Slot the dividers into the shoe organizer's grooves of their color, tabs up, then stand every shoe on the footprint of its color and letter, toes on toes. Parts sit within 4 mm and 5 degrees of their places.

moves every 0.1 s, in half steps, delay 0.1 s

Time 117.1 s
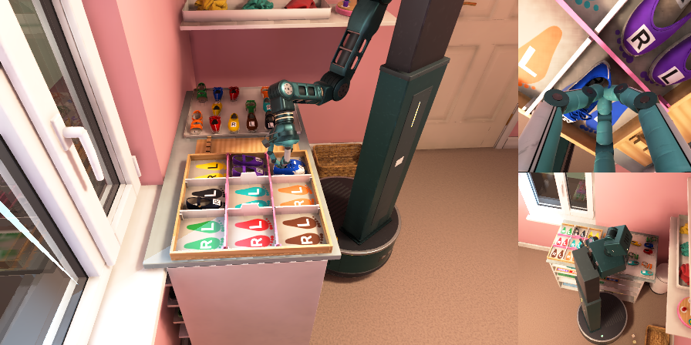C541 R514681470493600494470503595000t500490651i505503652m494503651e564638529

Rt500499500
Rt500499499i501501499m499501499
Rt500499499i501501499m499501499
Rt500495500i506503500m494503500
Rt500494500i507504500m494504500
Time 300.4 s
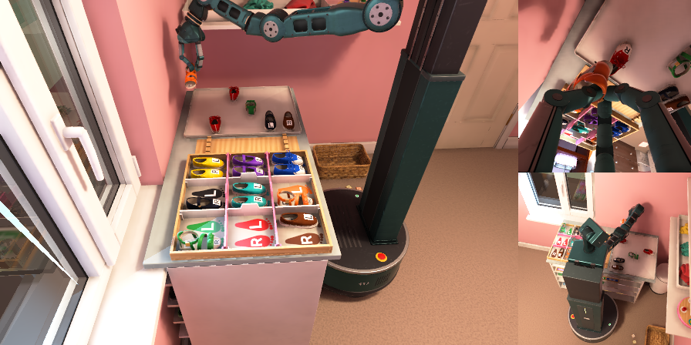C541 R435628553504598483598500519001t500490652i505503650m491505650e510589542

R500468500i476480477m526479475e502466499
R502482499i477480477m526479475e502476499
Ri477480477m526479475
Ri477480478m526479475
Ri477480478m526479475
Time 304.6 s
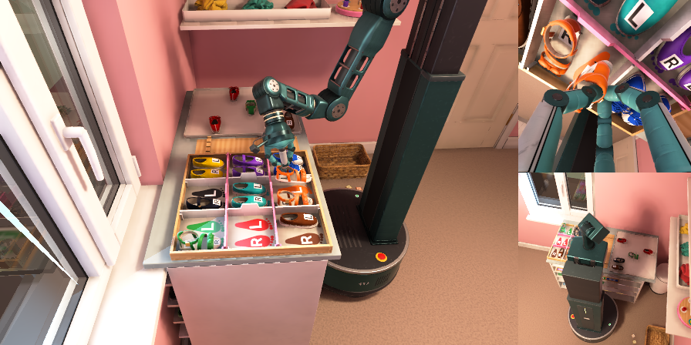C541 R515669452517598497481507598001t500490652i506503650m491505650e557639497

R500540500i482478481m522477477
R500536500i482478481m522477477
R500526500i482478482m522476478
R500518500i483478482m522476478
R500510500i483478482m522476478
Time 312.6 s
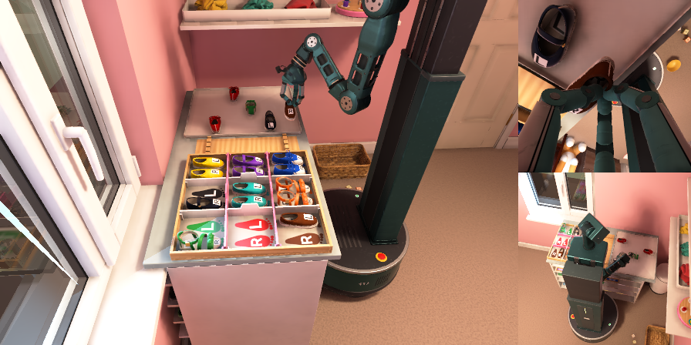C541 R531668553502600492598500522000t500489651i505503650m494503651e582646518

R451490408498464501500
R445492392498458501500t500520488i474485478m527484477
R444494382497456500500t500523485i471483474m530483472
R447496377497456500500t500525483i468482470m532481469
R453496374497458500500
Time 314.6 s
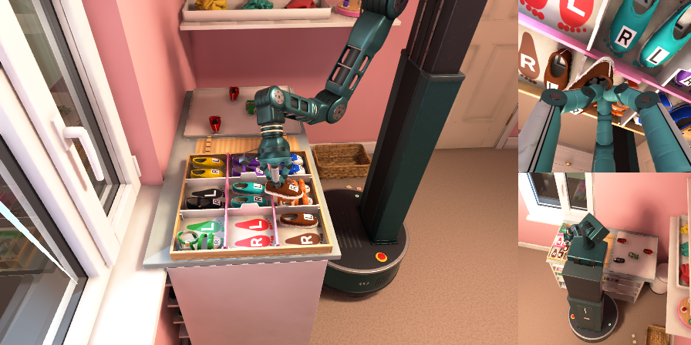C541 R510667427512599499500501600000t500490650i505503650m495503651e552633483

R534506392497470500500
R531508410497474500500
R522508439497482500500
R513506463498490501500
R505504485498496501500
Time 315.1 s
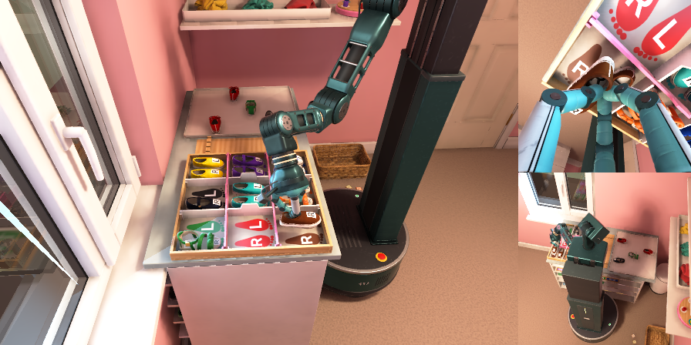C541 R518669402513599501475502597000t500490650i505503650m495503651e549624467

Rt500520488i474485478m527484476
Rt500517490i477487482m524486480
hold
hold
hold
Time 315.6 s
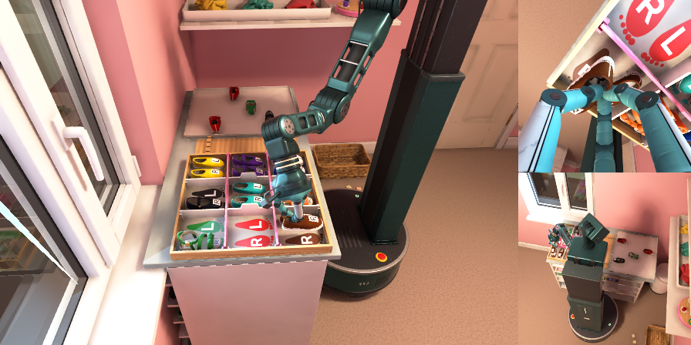C541 R519669400512599501473502596000t500489650i505503650m494503651e549623466

R500520500502502499500
R503542500
R503550500502502499500
R500546500
R500538500
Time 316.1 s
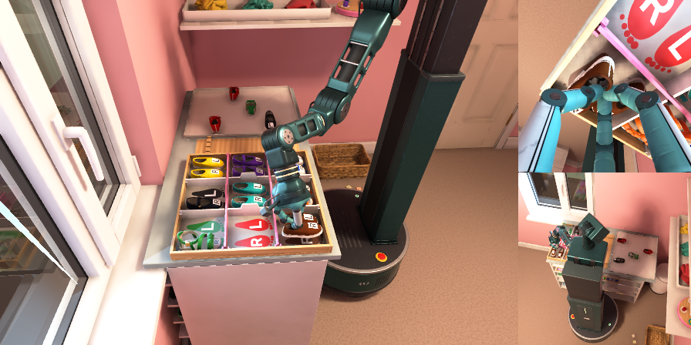C541 R519677400513599502474502597000t500489650i505503650m494503651e550623466

R500530500
R500520500
R500514500
R500508500
R500504500t500513493i482490487m519489486
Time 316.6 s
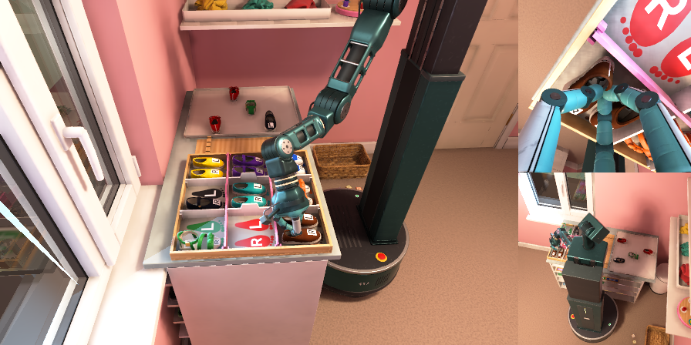C541 R519683400513599502474502597000t500489650i505503650m494503651e550624466

Rt500505498i493496496m507496496
R498500501t500499500i501500500m499500500
Rt500499500
Rt500499499i501501499m499501499
Rt500499499i502501499m498501499
Rt500498500i502501500m498501500
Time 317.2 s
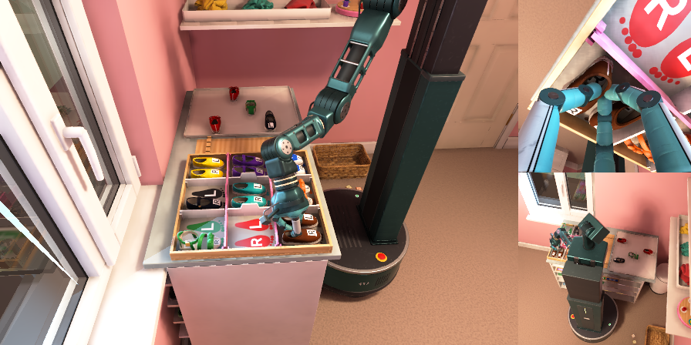C541 R519684400513599502474502597003t500487651i507504651m493504652e550623466

Rt500498499m498501500
Rt500498500
R501500502i504502501m495503501
Rt500500501i505503501
R500498503t500500502
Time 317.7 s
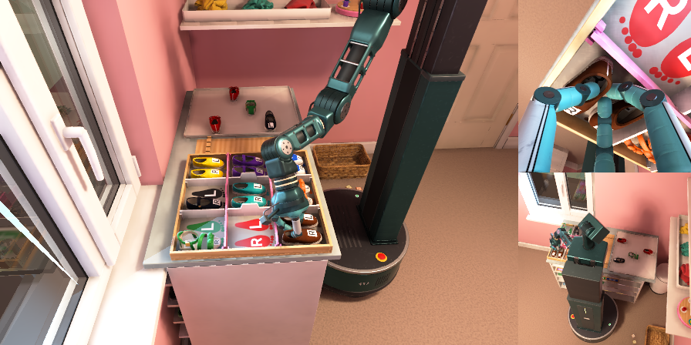C541 R519684400513599502474502597011t500484651i510506651m488507652e550624467

Ri503502501m498501500
Rt500499501
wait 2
R500496500
R500490500
R500480500
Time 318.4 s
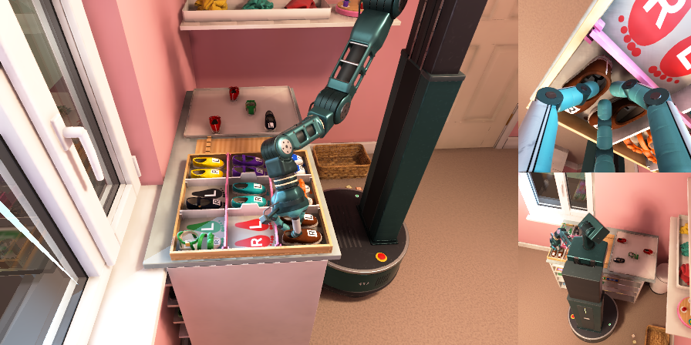C541 R519683400513599502474502597016t500483653i514508652m486508652e550624467

R500470500
R500458500
R502452499t500502500i499499500m501499500
R510462494499502498500t500504498i496497498m504498498
R522476486499502496500t500501500i499500500m501499500
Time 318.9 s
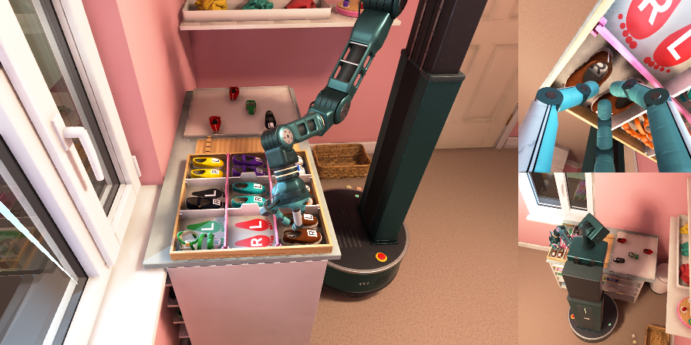C541 R519675400513599501474502597016t500483653i514508652m486508652e550624467

R546486471498504494500
R569486454496506493500
R594488441495508488500
R611488429494510487500
R620492424493512485500
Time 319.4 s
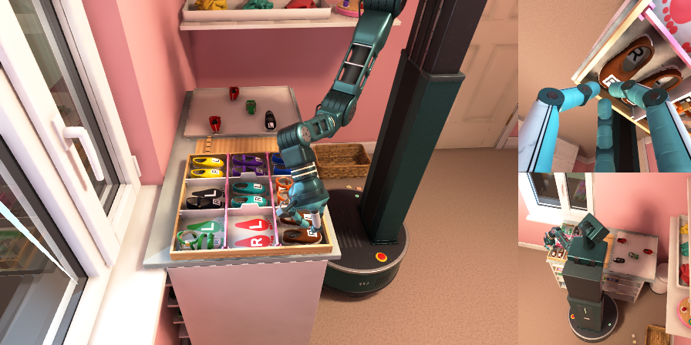C541 R533670391519598498479506598013t500484652i513508652m487507652e555625464

R620496424493512485500
R620500424493512485500
R617502424491512487500
R603506436492510488500
R585508446494508490500
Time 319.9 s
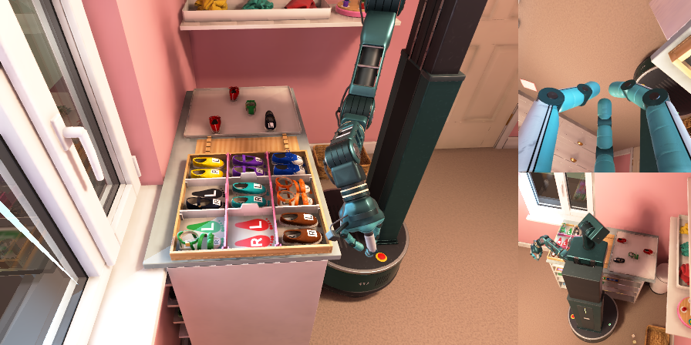C541 R565669371530595490490513599014t500484653i513508652m487508652e568624456

R557510462494506492500
R534510479496504495500
R513506491
R503502497
hold
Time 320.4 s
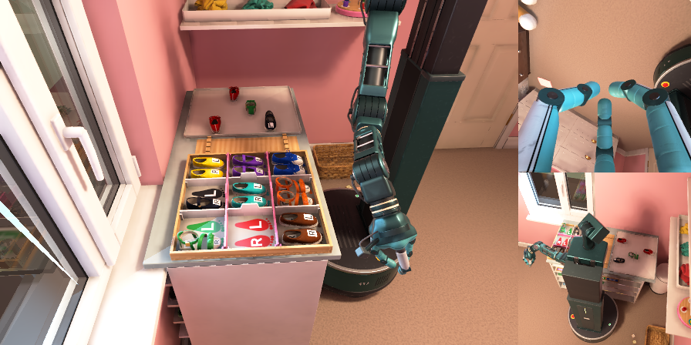C541 R579671362535593485496517598014t500484653i513508652m487508652e573622453

hold
B499500497
B495500487
B490500472
B485501457
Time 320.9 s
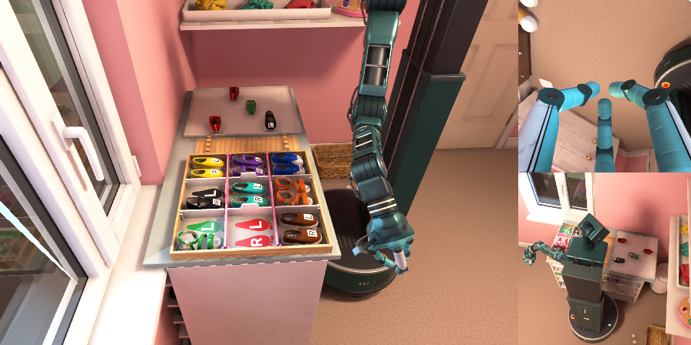C541 R577672363535592484498517598014t500484653i513508652m487508652e573622453

R500498503 B481501444
B478501435
R498500501 B475502428
B474502423
B473502424
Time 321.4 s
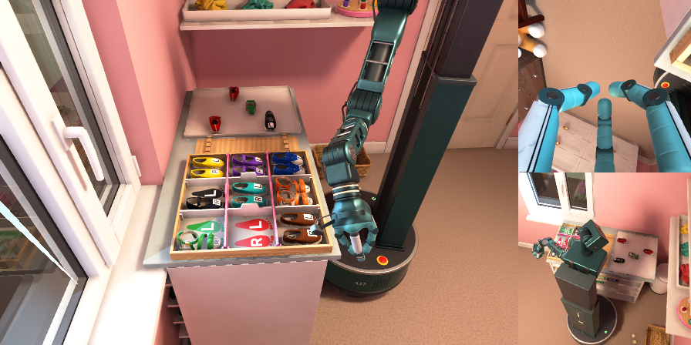C541 R555672373530592477520517596014t500484653i513508652m487508652e572622461

B474502427
B476502431
B479501439
B483501451
B487501463
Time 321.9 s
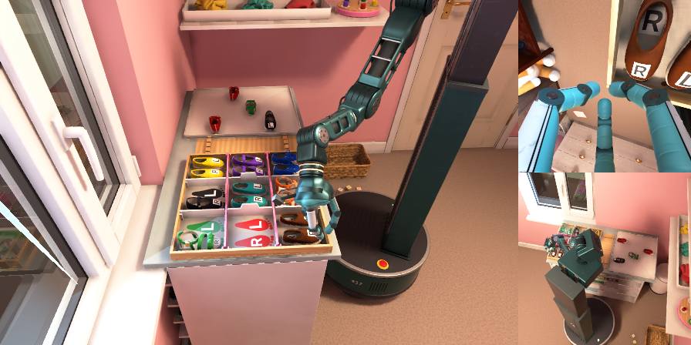C541 R535671389524592470543517589014t500484653i513508652m487508652e573622471

B492501477
R502500499
hold
hold
hold
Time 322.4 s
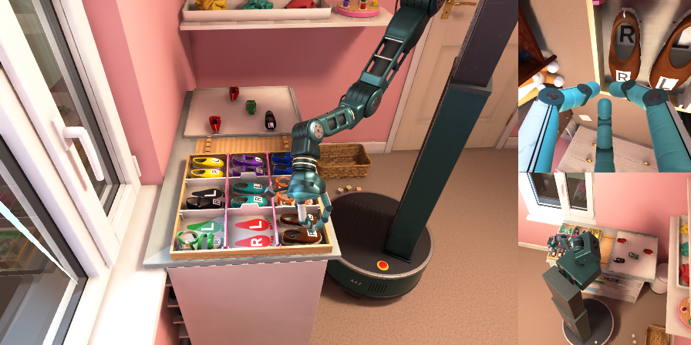C541 R532671393522592469548517586014t500484653i513508652m487508652e574622473

R502500499
hold
hold
hold
B500500499
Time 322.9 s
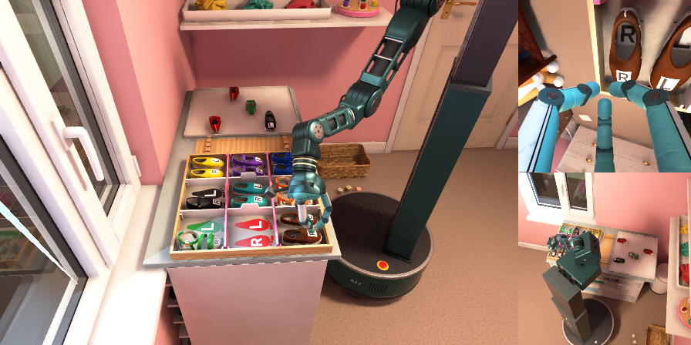C541 R532672393522592469548517586014t500484653i513508652m487508652e574622473

B502500494
B505500484
B508500472
R497500503 B510500461
B513499452
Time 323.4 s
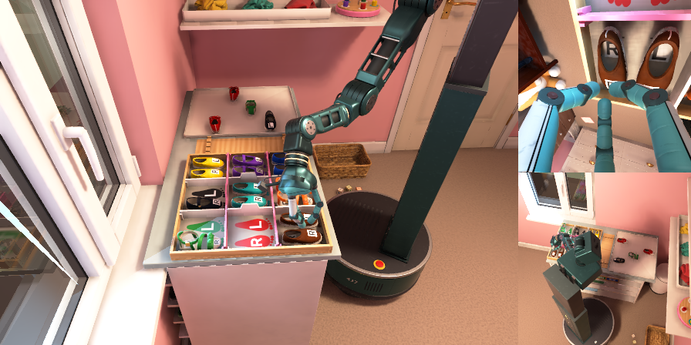C541 R524672399521593468552517584014t500484653i513508652m487508652e571622476

R498500504 B516499444
B519499436
B520499429
R498500501 B522498422
B523498418
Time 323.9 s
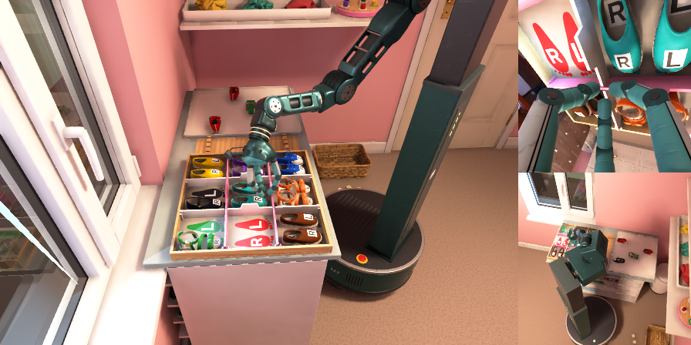C541 R497672431513593464569517571014t500484653i513508652m487508652e560622494

B524498415
R500498503 B524498414
B525498412
B525498413
B524498415
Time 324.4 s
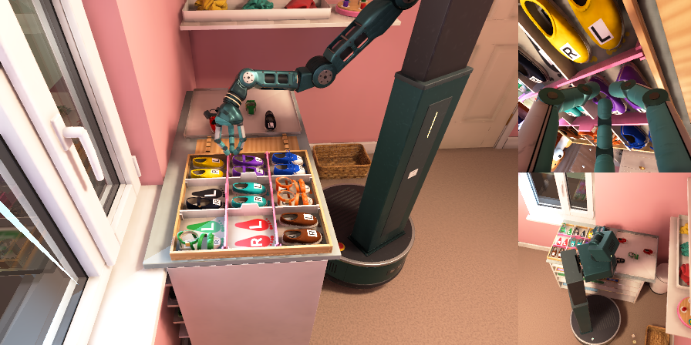C541 R470672482502592462586517547014t500484653i513508652m487508652e549622524

B523498419
B522498423
B520498430
R502500499 B518498438
R500500497 B516498447
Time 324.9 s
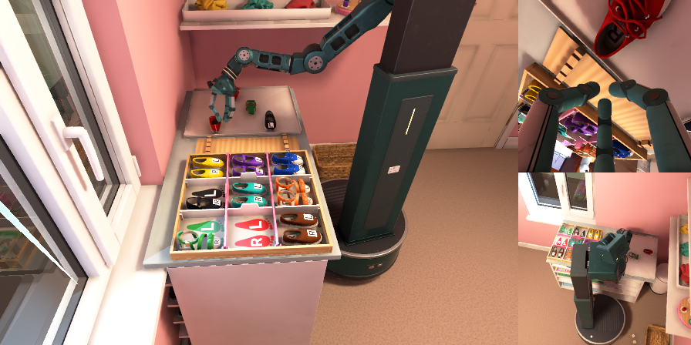C541 R461672535492592463596517522014t500484653i513508652m487508652e548622553

B513499456
B511499465
R500500497 B508499475
B505499485
R500500494
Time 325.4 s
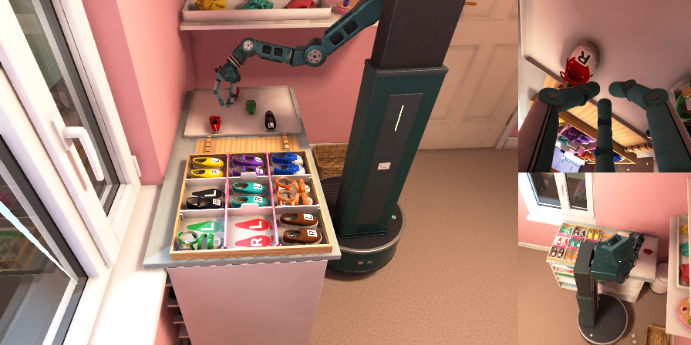C541 R461672561487592464598517509014t500484653i513508652m487508652e551622569

hold
hold
hold
R500500503
hold
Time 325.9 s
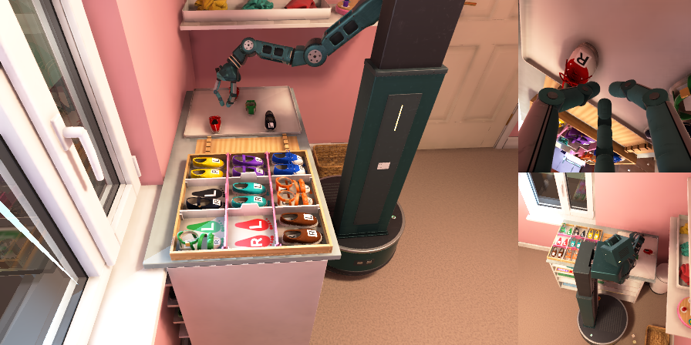C541 R461672560487592464598517508014t500484653i513508652m487508652e551622570

hold
hold
R502494509500502500500 B500500500
R505488522500504500500
R509486545500508500500
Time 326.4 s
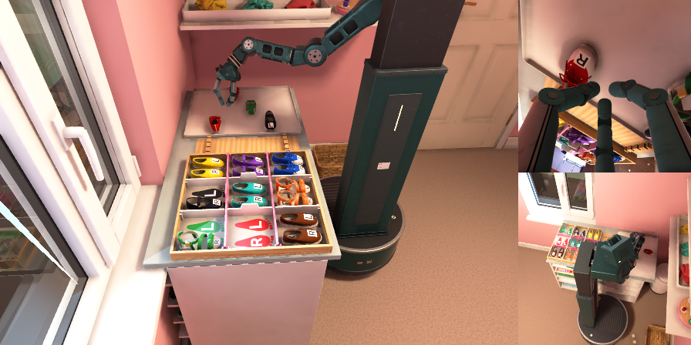C541 R461671562486592464598517507014t500484653i513508652m487508652e551622570

R516486568500512500500
R521490592500518500500
R524494608500522500500
R525498615500522500500
R525504613500522500500
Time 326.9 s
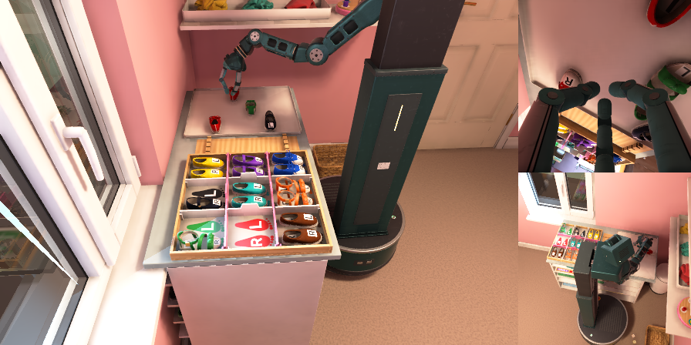C541 R466668583481592467598518493014t500484653i513508652m487508652e555624577

R522508600502520499500
R518512582502516499500
R511514556500510500500
R507514533500506500500
R503508513
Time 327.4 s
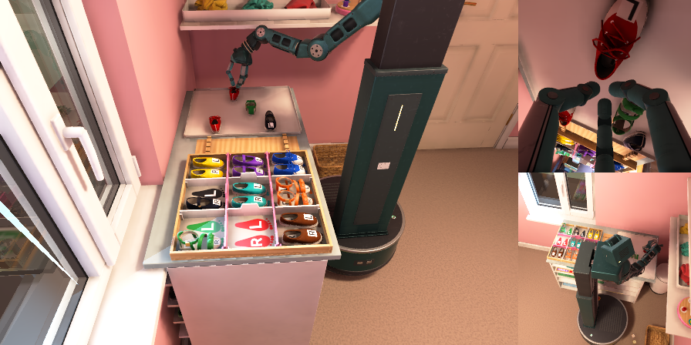C541 R470671605477592469596517479014t500484653i513508652m487508652e558623587

hold
hold
hold
hold
R498516501
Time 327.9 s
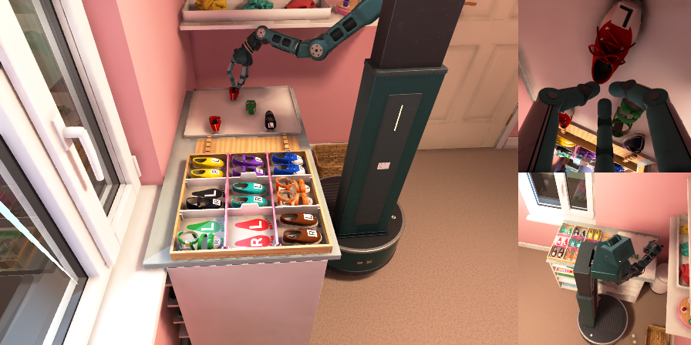C541 R470672605477592470596517479014t500484653i513508652m487508652e559623587

R498530504
R498538504
R498534501
R500528500
R500520500t500503500i498499500m502499500
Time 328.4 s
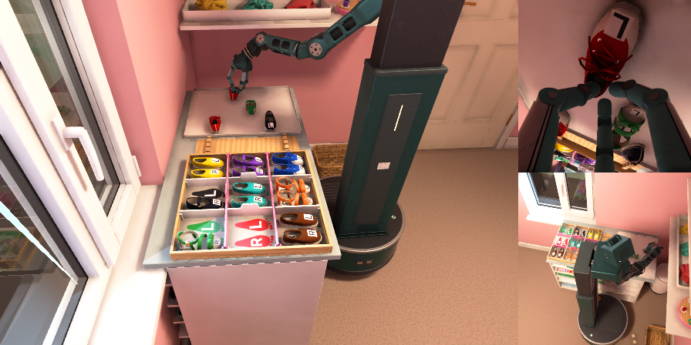C541 R470679606477592470596517479014t500484653i513508652m487508652e558622588

R500514500t500505500i496498500m504498500
Rt500505500
R500502500i496498500m504498500
Rt500500499i496497500m504498500
Rt500499499i495497499m504498500
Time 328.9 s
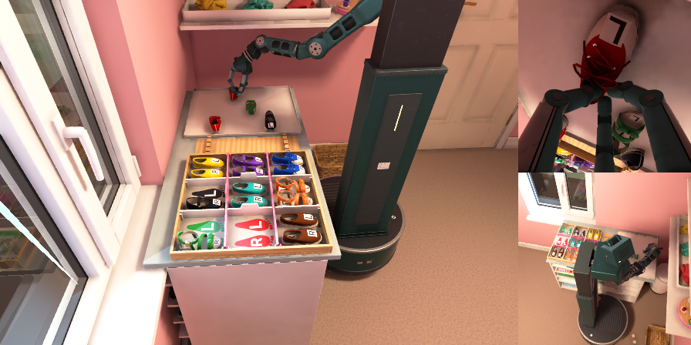C541 R470681606477592470596517479006t500488653i510506653m491505652e557622588

Ri494497499m504497500
R500496500t500507497i492495495m506496496
R500490500t500519490i479488485m519489485
R500476500t500528482i469482471m530483471
R500462500t500529480i467480468m532482469
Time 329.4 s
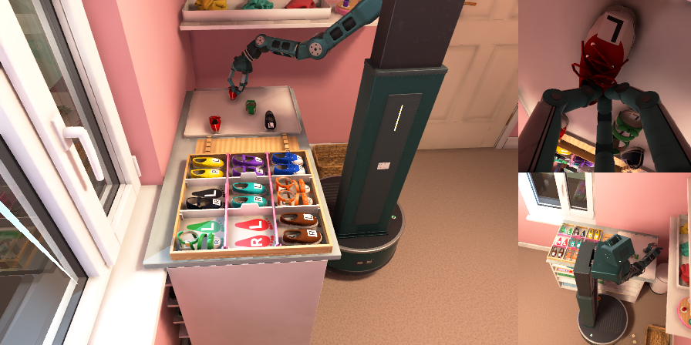C541 R470680606477593470596517479000t500489652i507504652m495503651e558622588

R500448500i467481468
R502446499
R500454500t500528482
R500468500
R500482500
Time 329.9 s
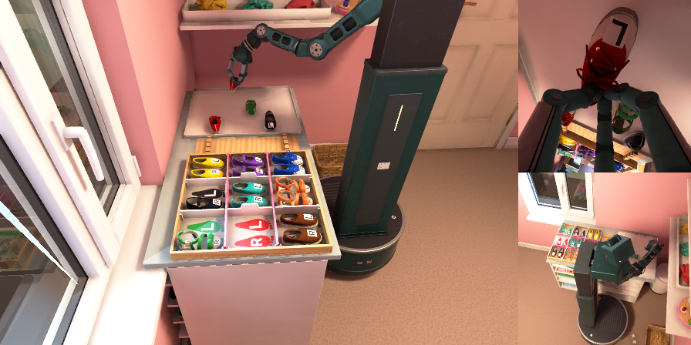C541 R470668606477592470596517479000t500490651i506504651m495503651e558622587

hold
hold
hold
R497498497501492504500
R494494492504484507500
R488490486506470513500
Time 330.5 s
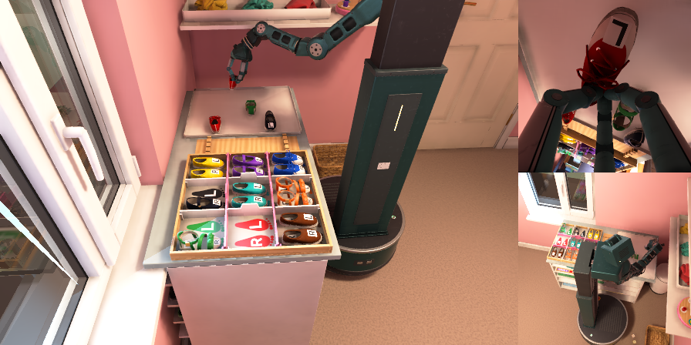C541 R470667606477592470596518481000t500490651i506504651m495503651e558622588

R483488477510456518500
R478488471515440524500
R475488464521430527500
R472488461525426529500
R473490460529426528500
